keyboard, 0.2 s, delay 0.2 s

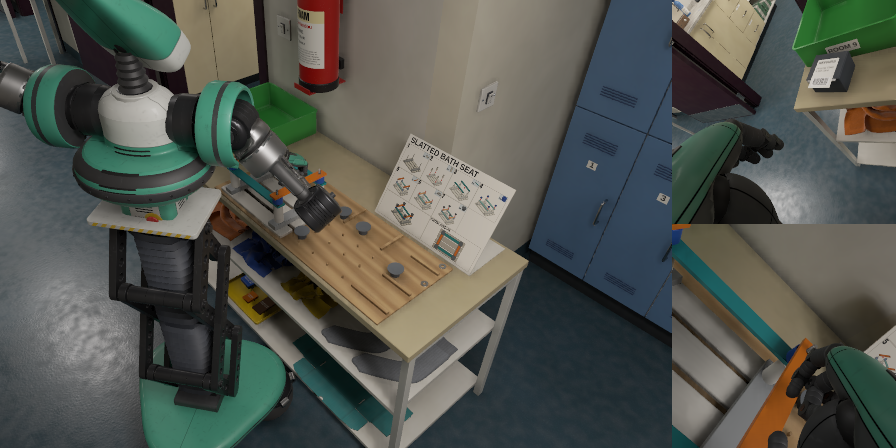R -128 1048 1448, 1 100 -2, 64 1 77, 20, tips 17 23 107, 17 71 108, 7 44 74, -10 40 66, -21 39 59. L -753 889 1510, 0 100 -1, -17 0 -99, 96, tips 15 12 123, 21 -106 124, 4 -106 125, -13 -107 122, -28 -104 102. Base. Camera 1220, 1 65 76, 100 -2 0

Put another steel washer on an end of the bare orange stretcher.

R> d39 f12 s27 e4
